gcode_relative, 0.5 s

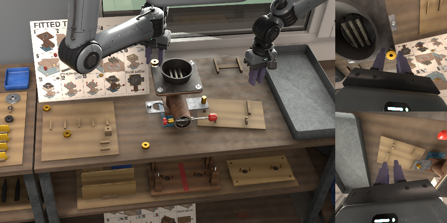R 98 -271 998, 0 0 -100, -24 97 0, 18. L 235 59 1007, -1 0 -100, 42 91 0, 33. Base. Camera -1114 289 2075, 71 -15 -69, -17 -98 4

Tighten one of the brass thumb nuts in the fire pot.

T2 G91 G1 X0.3 Y0.6 Z-0.3 A0.2 B-0.2 C22.8 S0.3
